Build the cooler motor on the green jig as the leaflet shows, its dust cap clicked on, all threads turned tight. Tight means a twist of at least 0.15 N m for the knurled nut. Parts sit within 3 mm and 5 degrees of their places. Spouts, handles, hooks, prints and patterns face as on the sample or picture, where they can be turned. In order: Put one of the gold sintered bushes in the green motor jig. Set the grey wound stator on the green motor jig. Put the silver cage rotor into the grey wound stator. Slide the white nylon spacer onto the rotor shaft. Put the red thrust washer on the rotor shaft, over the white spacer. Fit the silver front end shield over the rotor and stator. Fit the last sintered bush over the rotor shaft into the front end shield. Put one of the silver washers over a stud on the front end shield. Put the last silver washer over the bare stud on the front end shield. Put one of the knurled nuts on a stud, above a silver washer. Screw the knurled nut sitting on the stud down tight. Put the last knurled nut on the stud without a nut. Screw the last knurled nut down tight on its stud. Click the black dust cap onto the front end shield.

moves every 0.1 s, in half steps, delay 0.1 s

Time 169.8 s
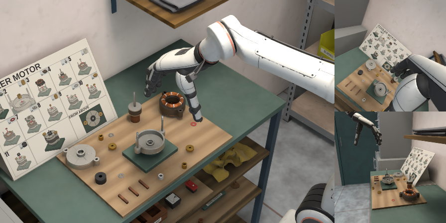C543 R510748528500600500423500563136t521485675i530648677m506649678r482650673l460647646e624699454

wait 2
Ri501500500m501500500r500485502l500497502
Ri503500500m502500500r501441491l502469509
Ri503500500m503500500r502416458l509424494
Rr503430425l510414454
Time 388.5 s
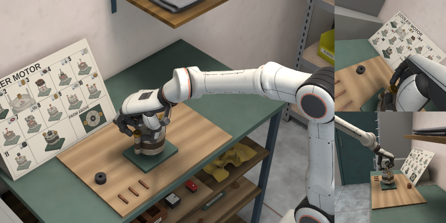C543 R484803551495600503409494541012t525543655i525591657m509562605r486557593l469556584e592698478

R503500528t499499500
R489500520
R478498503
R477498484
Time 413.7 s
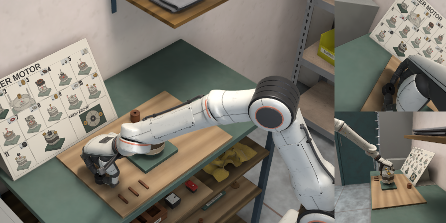C543 R456829533498600502428498569016t524540655i524592658m509562605r486557594l470555584e566708481

Rt501508496i501490495m500500495r500500496l501501496
Rt502510496i502490496r500500496
Rt502511496i502489496m500500495r500500496l501501496
Rm500500496r500500496l501501497
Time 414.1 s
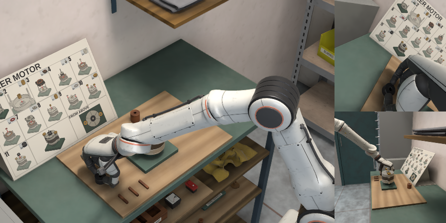C543 R456829533498600502428498569014t524541654i525590656m509562600r486557590l470556581e566708481

Rt501511497m500500496r500500496l501501497
Rm500500496r500501496l500501497
R503494500m500500496r500501496l500501497
R503488500m500500496r499501496l500501497
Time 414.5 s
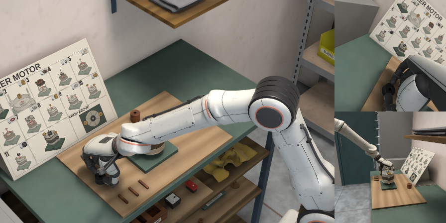C543 R456829533498600502428498569014t524541654i525590656m509562595r486558585l470558576e566708481

R503476500m500501496r499501496l500501497
R504460501
R508440506
R517424514m500501499r500502499
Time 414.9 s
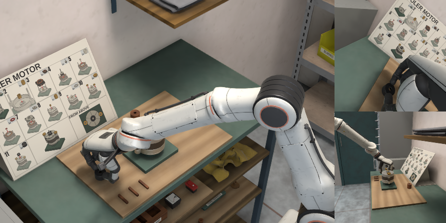C543 R457823533498600502428497569014t524541654i525590656m509563590r486559580l469559573e568706481

R531414522498498499500
R542412531
R555416541500496500500
R562426547
